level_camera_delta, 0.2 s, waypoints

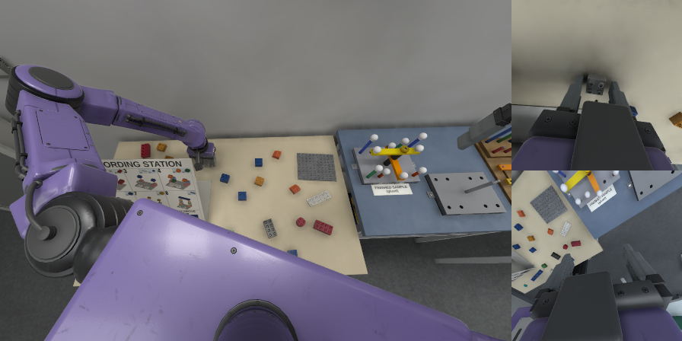R 461 321 201, 0 100 0, 94 0 -34, 94. L -206 738 394, 0 100 1, 100 0 -8, 50. Base. Head 20 64. Camera 759, 0 90 43, 100 0 0

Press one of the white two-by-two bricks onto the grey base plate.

R500500500 L500501500499500500460 B500500500 E500500
